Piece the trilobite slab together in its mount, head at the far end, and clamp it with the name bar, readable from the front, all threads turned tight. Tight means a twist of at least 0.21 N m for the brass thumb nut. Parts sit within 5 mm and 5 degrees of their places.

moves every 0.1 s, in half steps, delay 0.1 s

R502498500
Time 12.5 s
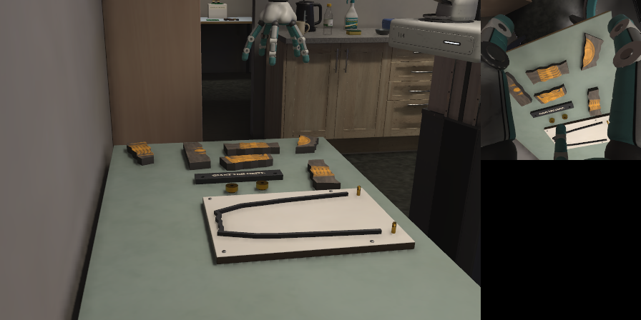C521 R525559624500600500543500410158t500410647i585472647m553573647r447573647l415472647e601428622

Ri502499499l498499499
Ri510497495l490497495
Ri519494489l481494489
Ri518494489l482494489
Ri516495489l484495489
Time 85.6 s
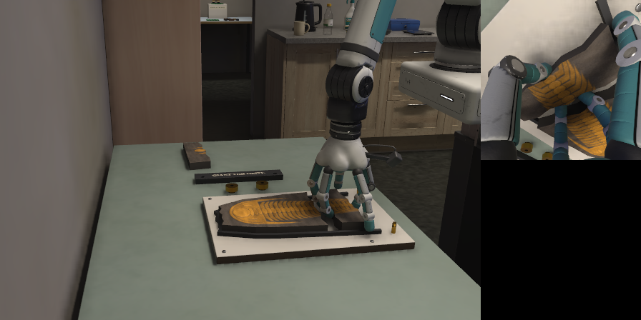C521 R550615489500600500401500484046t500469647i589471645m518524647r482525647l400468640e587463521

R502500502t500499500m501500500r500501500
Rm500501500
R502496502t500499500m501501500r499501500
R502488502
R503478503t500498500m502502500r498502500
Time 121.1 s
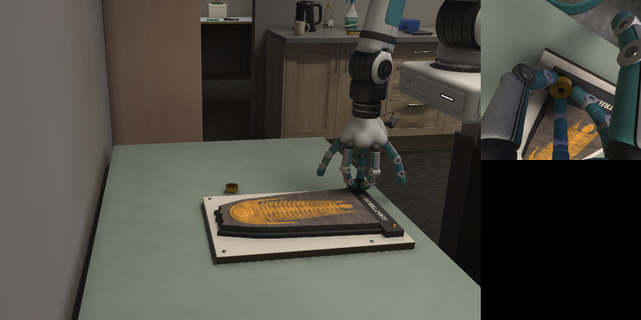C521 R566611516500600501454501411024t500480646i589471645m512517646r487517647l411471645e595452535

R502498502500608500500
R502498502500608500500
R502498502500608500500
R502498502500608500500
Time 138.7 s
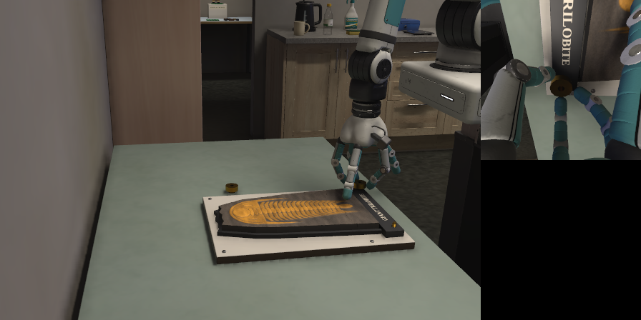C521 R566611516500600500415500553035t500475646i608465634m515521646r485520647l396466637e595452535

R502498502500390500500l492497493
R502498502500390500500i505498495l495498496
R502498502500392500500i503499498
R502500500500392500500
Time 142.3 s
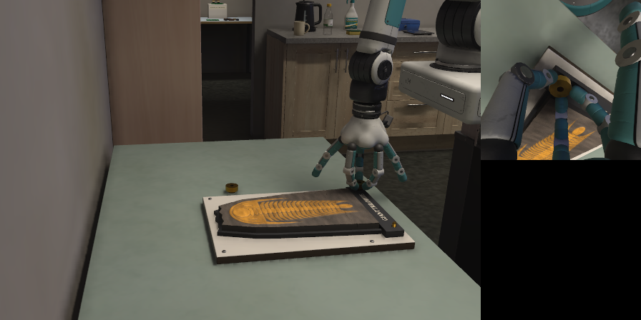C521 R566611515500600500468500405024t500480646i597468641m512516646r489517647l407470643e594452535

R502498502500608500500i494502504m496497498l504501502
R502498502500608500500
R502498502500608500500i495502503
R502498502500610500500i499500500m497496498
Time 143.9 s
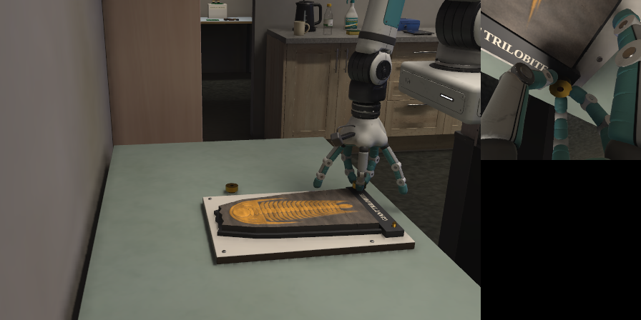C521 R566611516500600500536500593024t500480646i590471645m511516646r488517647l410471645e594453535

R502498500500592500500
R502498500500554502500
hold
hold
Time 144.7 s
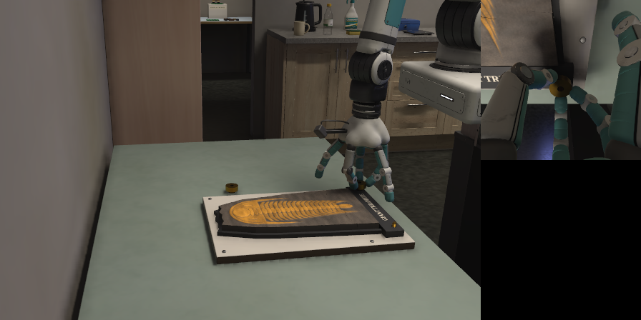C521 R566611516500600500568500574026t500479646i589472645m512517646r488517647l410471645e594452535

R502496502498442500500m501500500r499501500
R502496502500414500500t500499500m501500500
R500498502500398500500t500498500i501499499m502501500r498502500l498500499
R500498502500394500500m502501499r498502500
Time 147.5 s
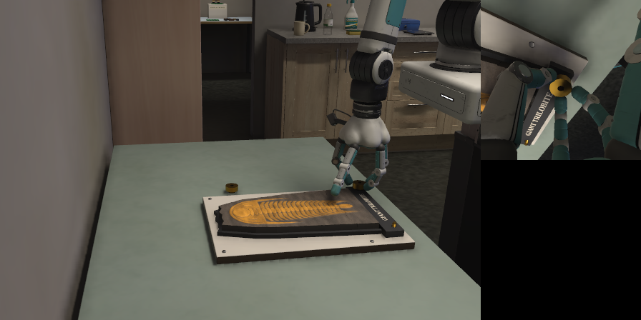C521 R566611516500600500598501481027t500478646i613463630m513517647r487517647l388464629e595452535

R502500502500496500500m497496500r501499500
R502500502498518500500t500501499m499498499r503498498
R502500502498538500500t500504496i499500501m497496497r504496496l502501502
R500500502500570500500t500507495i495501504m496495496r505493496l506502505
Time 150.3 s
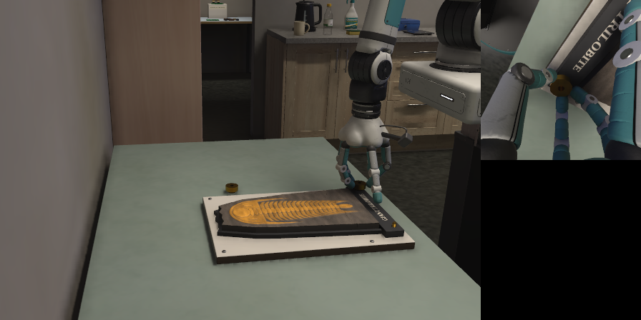C521 R566611516500600500401500513028t500478647i600467640m513518647r489518647l411471645e594452535

R502500502500422500500t500498499i501500499m503500500r498502500l498500499
R502500500500402500500t500497500m503502500r498503500
R502500500500396500500t500500501i504499497m499501500r499499500l492498496
R502500502500394500500t500504501i513496489m495497500r502494500l477492485
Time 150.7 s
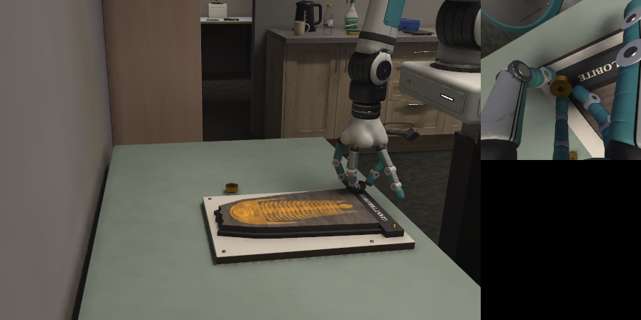C521 R566611516501600500414501450032t500476647i601467639m516519647r487520647l408471643e594453535

R502498502500394500500t500505500m495496500r502494500
R500498502500422500500t500506499m496495499r503495499l485495489
R502498502500466500500t500503499m499498499r502498499
Rt500513494i499500501m494490494r510491494l501500501
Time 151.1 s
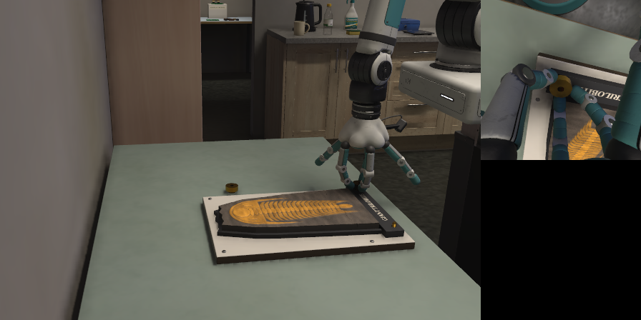C521 R566611516500600501452501412025t500480647i612464629m511517648r486515648l387463629e594453535

Rt500523486i495502504m488482488r516484487l504501504
R502498502500502500500t500529479i494502505m485477482r520478481l507502506
R502498502500504500500t500528481i494502505l507503506
R502498502500514502500t500527481i494502505r519479482l506502505
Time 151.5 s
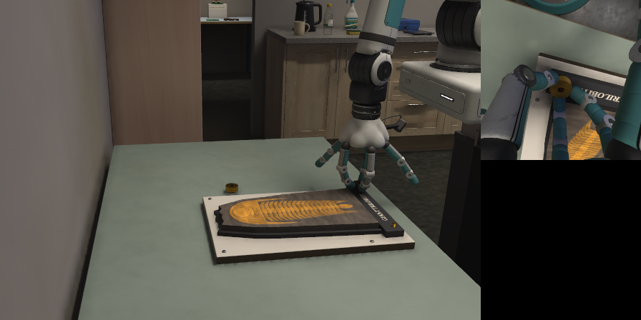C521 R566612516500600501451501413022t500482646i607465634m511516646r487515647l393465635e594453535

R502498500500530502500i494502505m485478483l506502505
R502498500500550500500i494502504l506502504
R502496502498568500500t500524484i494502504m484481486r516481485
R502496500498578500500t500526482i493502504m481481483r515478483
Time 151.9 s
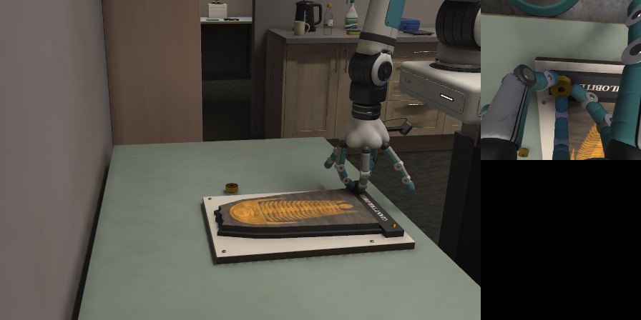C521 R566612516500600500425500434022t500482646i600468639m515513647r492517647l401468640e594453535

R502498500500580500500i493502504m478482483l504501503
R502498498500578500500i493502504m476483482r511475483l506502503
R500496498500576500500i493502503m475484482r509474483l504501503
R500496500500574500500m474485482l501500500
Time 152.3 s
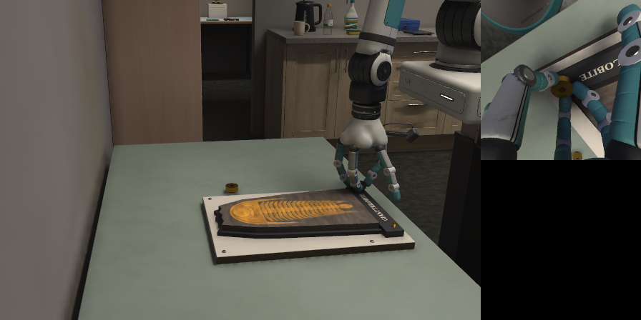C521 R566612516501600501401501484023t500482646i592470644m517511646r494519646l405469643e594453535

R500496498500574502500t501526482m472486482r507473483l501500500
R498496500500556502500t501526482i499500501m471488483r506471483l497499498
R501496506498526500500t501525483m474491486r506469482
R500496508498508500500t501525482m475493486r506468481
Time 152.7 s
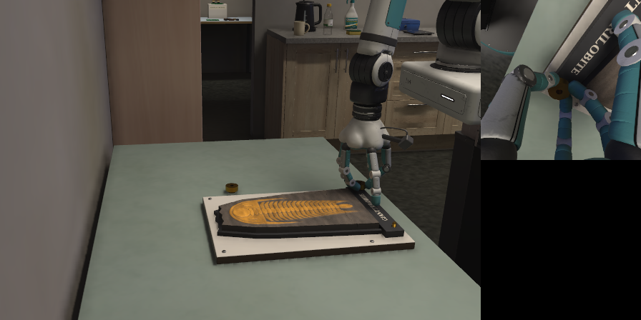C521 R566612515500600500402500521020t500483645i589471645m515507645r495520646l405469643e594453534

Rt502525483m474494487r505468481
Rt502524484m475494487r506469481
R500496508500498500500t501512493m488496494r505485492l499500500
R500494508500490500500t500499500m501500500r501500500l501500501
R500494508500484500500r499500500
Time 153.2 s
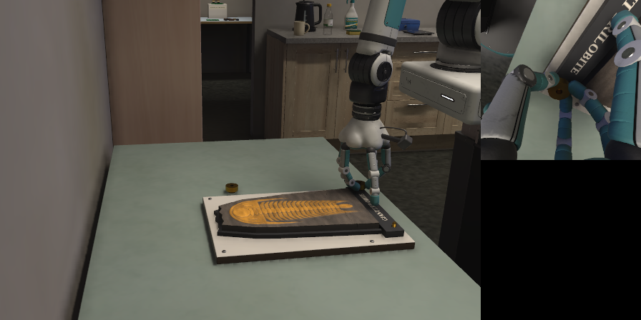C521 R566612515500600500402500519021t500482646i589471645m516507645r495520646l402468641e594453535

R501492506500480500500m499501500r499501500
R503488505500484500500t500501499m498502500r498501500
R502480502t500500499i502499499m498503499r498501500l498500499
R493472505500494500500t500496499i505499498m500507499r495504500l496499497
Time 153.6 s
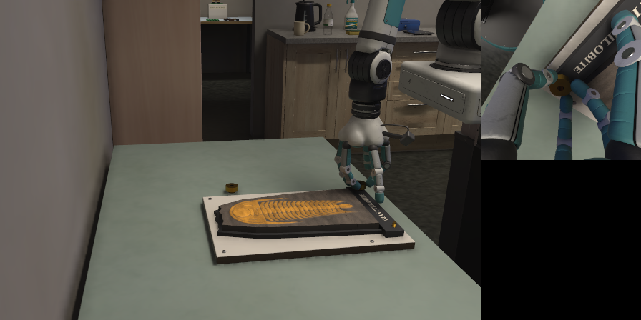C521 R566610516501600500400501508026t500480646i589471645m519509646r494521646l405469643e596451536

R482468506500490500500t500494500i513496492m500510500r493502500l494498496
R461474509500480500500t500495501i516495490m500509501r493501500l489497492
R436482512500466500500i515495489m499507502r495499500l491497493
R412488517500454500500i511497492m499504501r497499500l489496491
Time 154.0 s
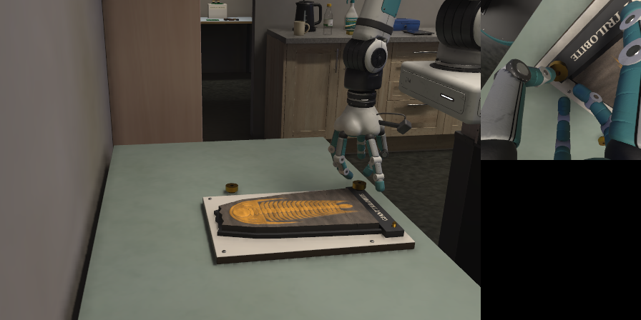C521 R560604517500600500400500496035t500475646i602467638m517518645r487523646l398467638e596450540

R395492519500446500500t500499500i508498494m499502501r498499500l492497493
R389494520500442500500l493498494
R389496520500440502500i503499498
R388498521500440502500
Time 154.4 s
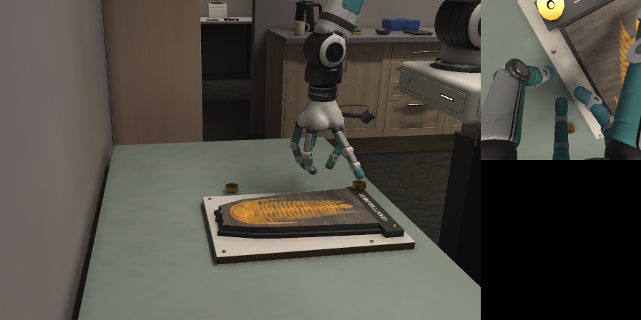C521 R537603520501600500410501457037t500474646i612464630m516521647r485522646l389464631e586455542

R388500521502440502500
R389504520502440502500i501499499
R389506520500442502500i502499498
R401508518500448502500
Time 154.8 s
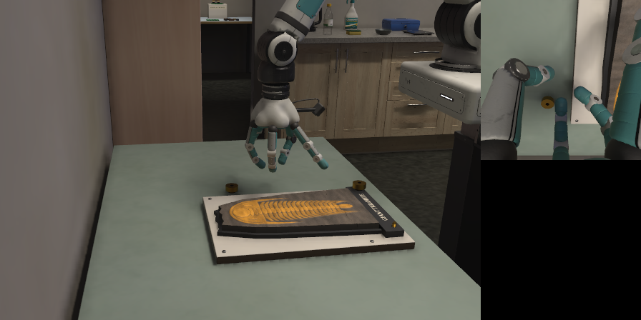C521 R513604525501600500437501422037t500473646i612464630m516521647r485522646l388464630e573464544

R418510516500456502500i501500499
R444512512500468502500
R466512506500480502500
R483508504
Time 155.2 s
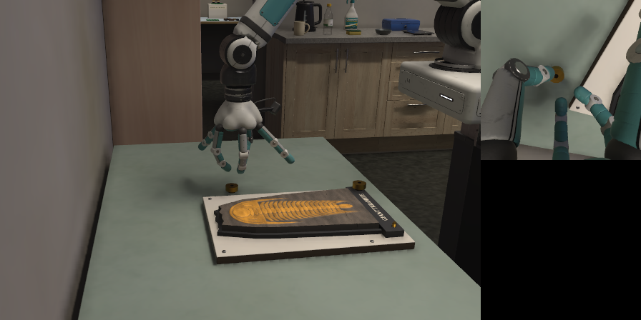C521 R497607528500600500463500407037t500473646i613463629m516521647r485522646l388464630e566471544

R495502503500498500500
R502500502
hold
hold
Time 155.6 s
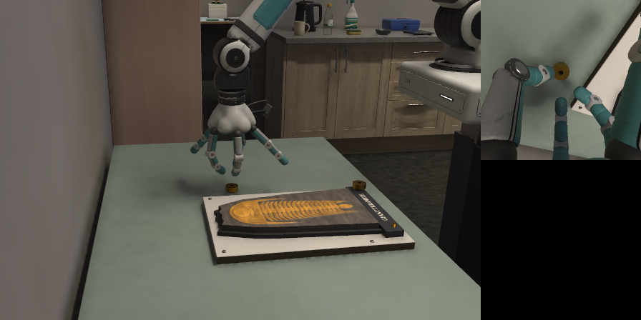C521 R495608528500600500465500406037t500473646i613463629m516521647r485522646l388464630e565472544

R502500502
R502504502
R502518502
R502532502
R502540502500498502500
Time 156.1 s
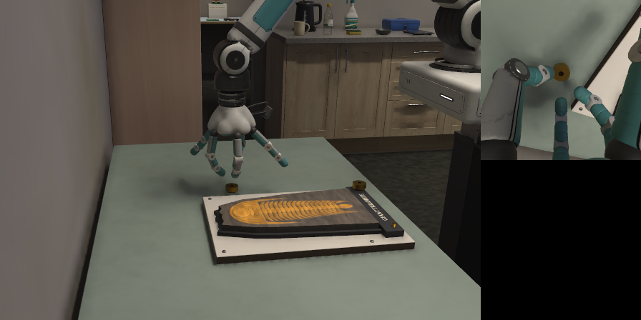C521 R495611528501600500465500406037t500473646i613463629m516521647r485522646l388464630e563475544

R502540502m499500500
R502532500t500503500m497497500r502497500
R502520500t500504500m497496500r502496500
R502508502t500504500m497496500r502496500
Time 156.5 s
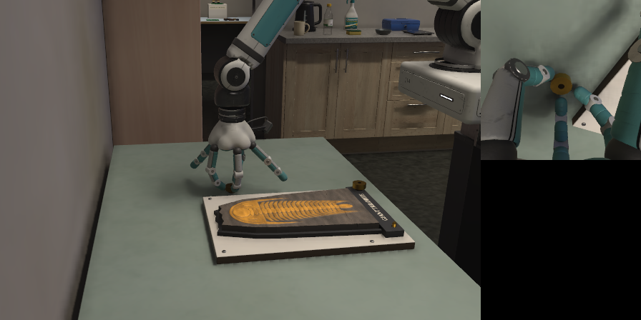C521 R495619528500600500466500406034t500475646i613463629m515520647r486521647l388464630e560479543

Rt500504500m497496500r503496500
R502500502t500504500m497496500r503496500
Rt500502500m499499499r503496500
Rt500502498i499500501m498497498r501498498
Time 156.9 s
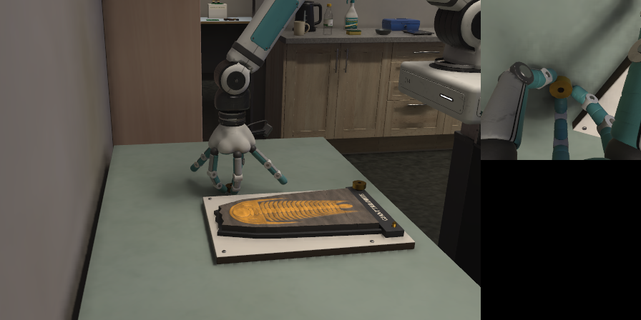C521 R495619528500600500465500406026t500478647i613463629m512517647r488517647l388464630e560479543

Rt500506497i496501504m497495497r503496497l502501502
Rt500509496i494502505m495493496r504494496l506502505
Rt500508496i494502506l507502506
R502492502t500508496i494502505l506502505
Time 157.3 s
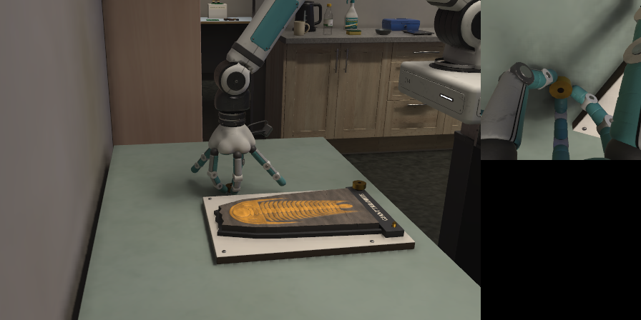C521 R495620528500600500465500406025t500479646i608465634m512516647r488517646l392465634e560479543

R502484502i494502505l506502505
R502466502i494502505l506502505
R502448502i494502504l506502504
R502440502
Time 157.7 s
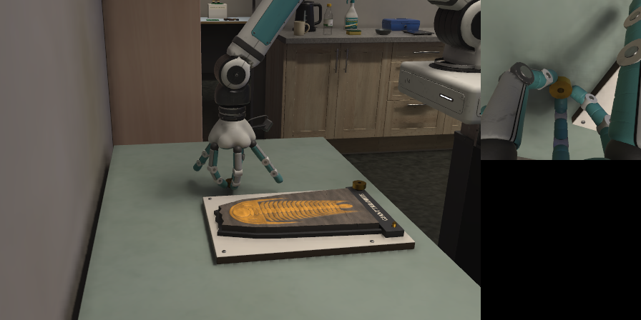C521 R495613528500600500465500406025t500479646i601467639m512516647r488517646l399467639e563475544

R502446502
R502464502i496501502l504501502
Ri495502503l505502503
hold
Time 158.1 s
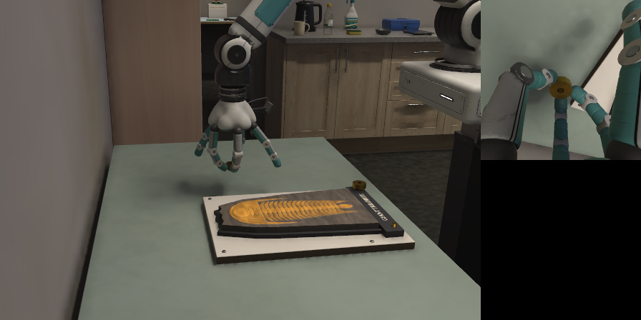C521 R495606528500600500465500406025t500479646i596469642m512516647r488517646l404469642e566471545

Ri495502503l505501502
hold
R507494497500496500500
R516488491500488500500l503501501
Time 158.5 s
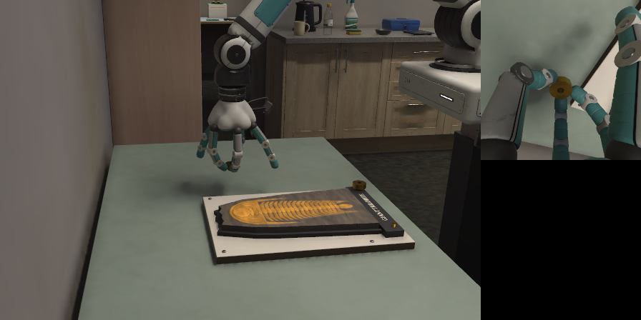C521 R496606528500600500466500406025t500479646i592470644m512516647r488517646l409470644e566471545

R534486479500470500500
R551486467500452500500
R566486456500436500500
R578486448500424500500
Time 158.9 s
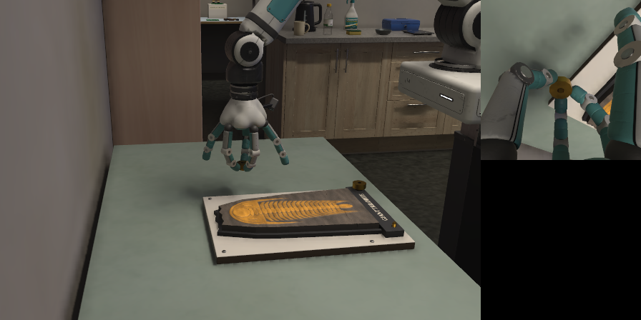C521 R505603520500600500499500400025t500479646i592470644m512516647r488517646l411471645e572466541

R584488446500418500500
R585490444500418500500
R585492444500418498500
R583492443498416498500
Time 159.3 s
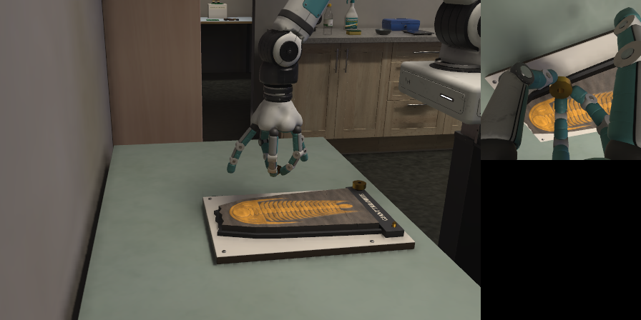C521 R523601508499600501557501418025t500479646i592470644m512516647r488517646l411471645e582460536

R582494445498416498500
R582494445498418500500
R585496444498418500500
R585498444500416500500
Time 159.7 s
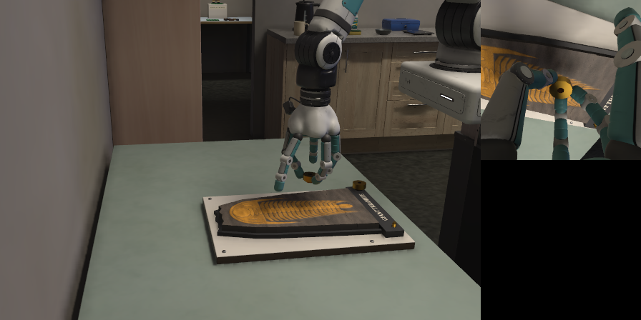C521 R541601495500600500594500466025t500479646i592470644m512516647r488517646l411471645e591456531

R583500443500416500500
R585502444498418498500
R585504444498418498500
R583504443498418500500
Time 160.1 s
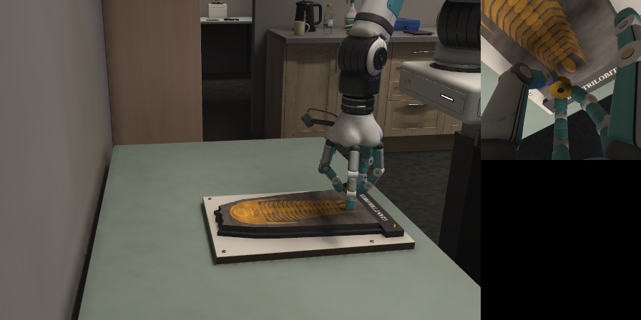C521 R559601482500600500596500528025t500479646i592470644m512516647r488517646l411471645e598455525

R573506449498426500500r504493496
R562506461500440500500
R545508473500456498500
R528510484498472498500
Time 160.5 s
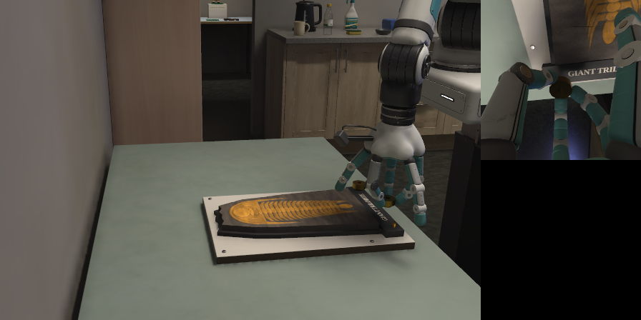C521 R572603472500600501573500568025t500479646i592470644m512516646r488516646l411471645e604455519

R514514493498486500500
R504520499
R502520502
R500514502
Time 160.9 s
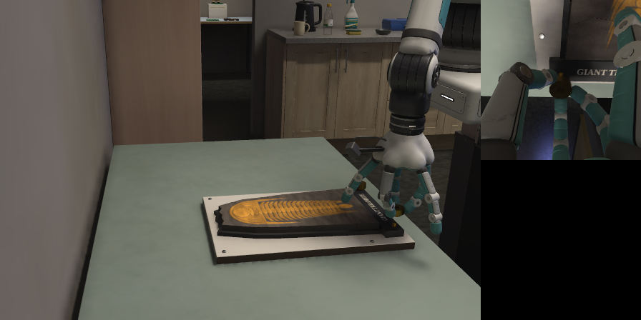C521 R574607471500600500569500573025t500479646i592470644m512516646r488516646l411471645e603458516

R500508502
hold
R502498502
hold
hold
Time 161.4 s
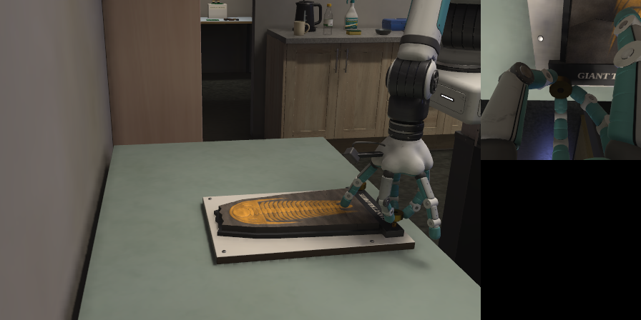C521 R573609471500600500569500572025t500479646i592470644m512516646r488516646l411471645e602458515

hold
R502500502
R502504502m497493497r503493497
R502506502
R502506502500502500500
R502504502500504500500
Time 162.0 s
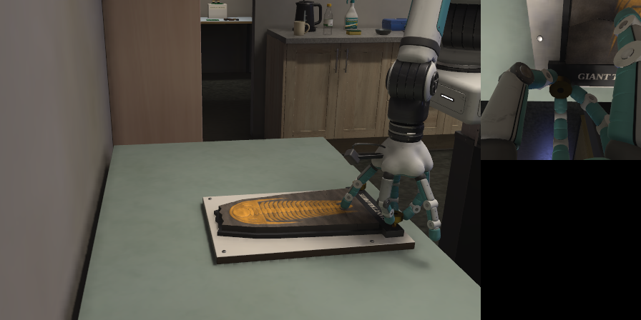C521 R574610471500600500569500572025t500479646i592470644m512516647r488516646l411471645e602459514

R502502502500516500500
R502500500500534500500
R502498500500560500500
R502496502500586500500t500507497i499500500m496496497r502494497
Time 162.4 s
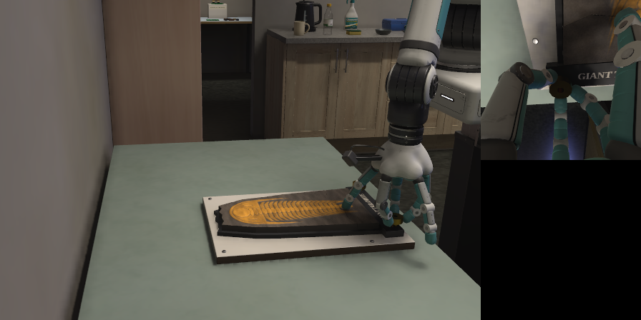C521 R574611471500600500581500558025t500479646i592470644m513515647r488516646l411471645e601460514

R502496502500602500500t500506497
R502498502500608502500t500507497
R502498502500608502500t500508496i499500500m496495497r503493496
R502496502500608500500m496495497
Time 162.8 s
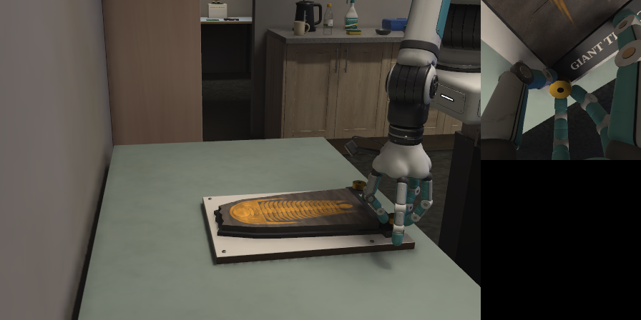C521 R574611471500600500599500487025t500479646i590471645m512515646r488516646l411471645e601460514

R502498502500608500500
R502498502500608500500i499500500
R502496502500608500500
R502496502500608500500
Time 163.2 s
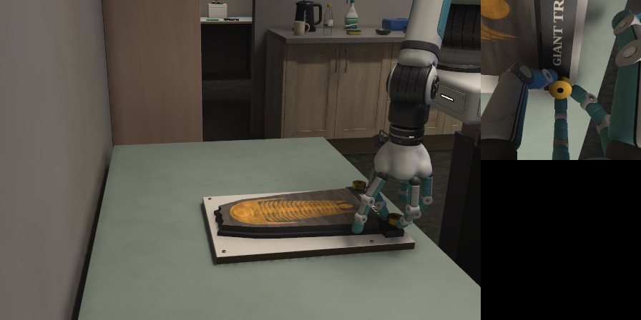C521 R574611471500600500560500420025t500479646i589471645m512515646r488517646l411471645e601460514

R502498502500606500500
R502498502500606500500
R502496502500608500500
R502496502500608500500
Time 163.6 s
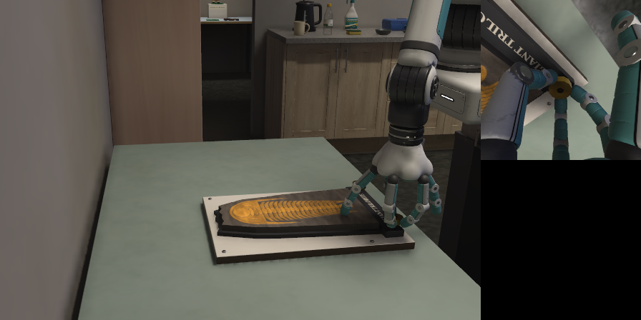C521 R574611471500600500485501401025t500479646i589471645m512515646r488517646l411471645e601460514

R502496502500608500500
R502498502500608502500
R502498502500608502500
R503496503500608500500
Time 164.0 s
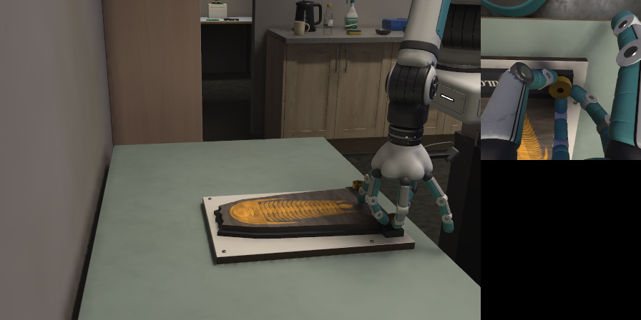C521 R573611471500600501418500442024t500479646i589471645m512515646r488517646l411471645e601460514

R502496502498608500500
R502498502500608500500
R502496502500608500500m495496497r503491496
R502496502500608500500
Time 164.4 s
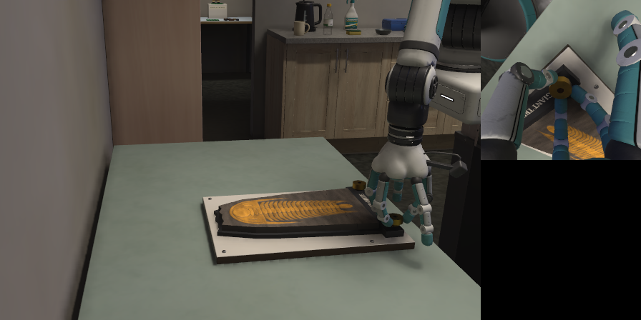C521 R573611471500600501402500519025t500480646i589471645m512516646r488517646l411471645e601460514

R503498503500608500500
R503498503500608500500
R502496502500608502500
R502496502500606502500
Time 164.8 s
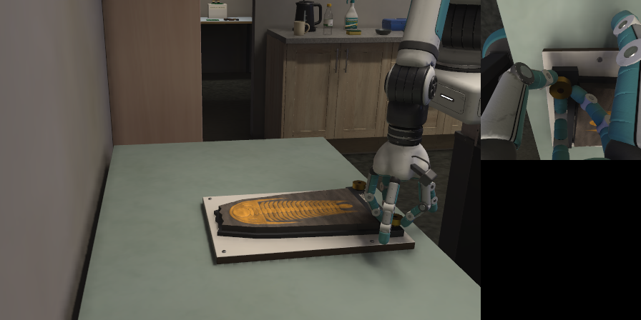C521 R573611471501600500445500584025t500480646i589471645m512516646r488517646l411471645e601460514

R504498501500606500500
R502496502500608500500
R502496502500602500500
R502496500500564500500
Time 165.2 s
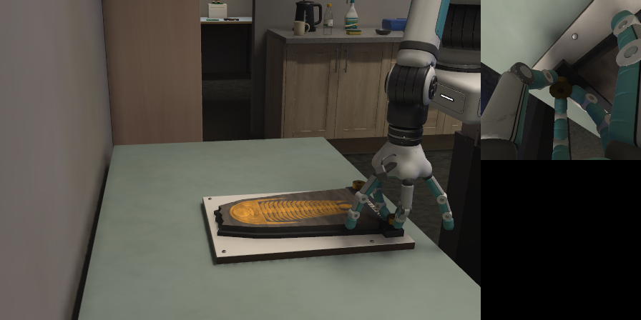C521 R573611471500600500521500598025t500480646i589471645m512516646r488517646l411471645e601460514

hold
hold
R502496500500500502500
hold
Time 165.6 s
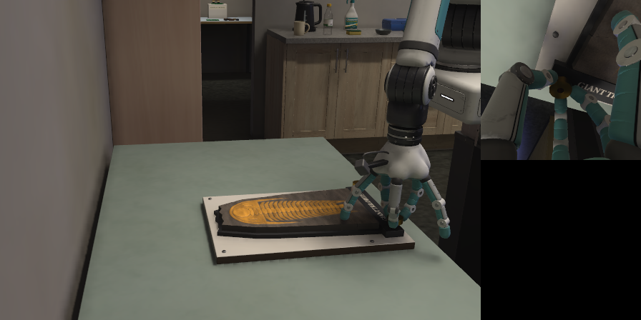C521 R573611471500600500539499592025t500480646i589471645m512516646r488517646l411471645e601460514

hold
R502496500498496500500t500505498m496497498r503493497
R502496500498492500500t500502499m499499499r501498499
R502494500500484500500t500499500m501500500r500501500
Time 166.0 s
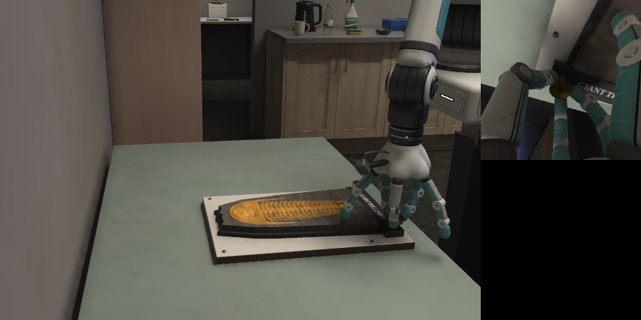C521 R573611471500600500538500593025t500479646i589471645m512516646r488517646l411471645e601460514

R502492500500470500500r499501500
R502494502500440500500t500499500m501500500
R502496502500412500500m500500499r499501500
R502498502500398500500t500498500i502500499m501501499r498502500l498500499
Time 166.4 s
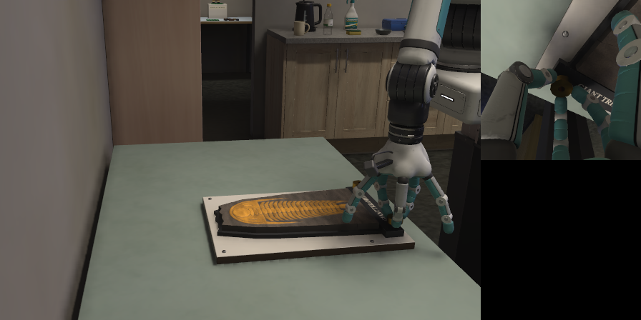C521 R574610471500600500505500600028t500478646i589471645m513518647r487518647l411471645e601459514

R502498502500396500500m501502499
R502498502500396500500
R502498502500396500500t500499500i509497495m501502500l491497495
R502498502500396500500i512496493l488496493
